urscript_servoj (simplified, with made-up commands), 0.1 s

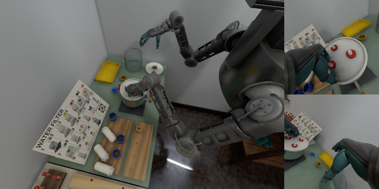R joints 20 17 5 131 33 -99 -3, 509 -244 1114, 24 9 -97, 91 33 25, 96, tips 15 -12 123, 21 106 124, 4 106 125, -13 107 122. L joints 31 16 -40 106 13 -90 44, 545 55 946, -4 -6 -100, -100 2 4, 24, tips 17 -21 106, 16 -76 107, 7 -44 73, -10 -40 65. Torso joints 392. Base. Camera 434 517 1638, 8 -56 -82, -98 -19 3
right: servoj([0.3542, 0.2889, 0.0931, 2.2807, 0.5808, -1.7195, -0.0553])
right: rq_move(0)
right: set_thumb([0.015, -0.012, 0.123])
right: set_index([0.021, 0.106, 0.124])
right: set_middle([0.004, 0.106, 0.125])
right: set_ring([-0.013, 0.107, 0.122])
left: servoj([0.5450, 0.2812, -0.7065, 1.8461, 0.2202, -1.5727, 0.7623])
left: rq_move(191)
left: set_thumb([0.017, -0.021, 0.106])
left: set_index([0.016, -0.076, 0.107])
left: set_middle([0.007, -0.044, 0.073])
left: set_ring([-0.010, -0.040, 0.065])
set_torso([0.392])
set_base([0.000, 0.000, 0.0000])

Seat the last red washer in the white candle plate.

left: servoj([0.5440, 0.2816, -0.7071, 1.8459, 0.2199, -1.5721, 0.7627])
left: rq_move(201)
left: set_thumb([0.017, -0.023, 0.105])
left: set_index([0.016, -0.074, 0.107])
left: set_middle([0.007, -0.044, 0.071])
left: set_ring([-0.010, -0.040, 0.062])
